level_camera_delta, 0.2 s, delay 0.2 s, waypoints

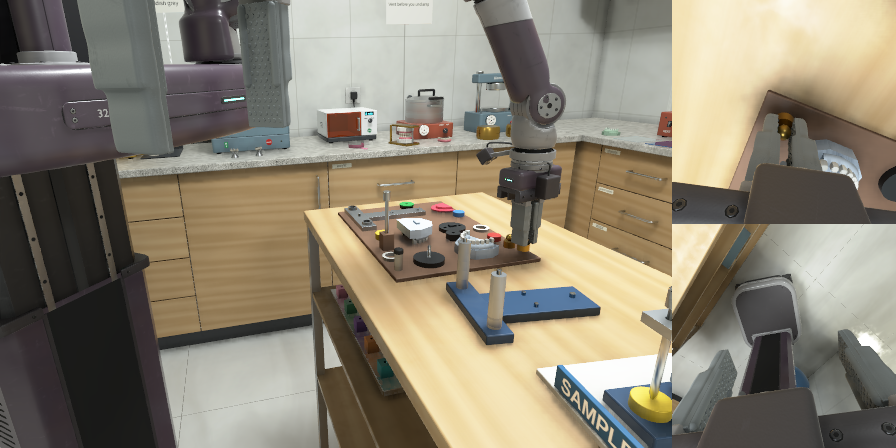R -68 22 256, 0 100 0, -44 0 -90, 94. L 319 283 722, 1 100 0, -90 1 -44, 12. Base. Camera 1187, -1 33 95, 100 3 0

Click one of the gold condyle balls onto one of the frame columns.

R499500500500500500500 L483475485500488501488 B500500500
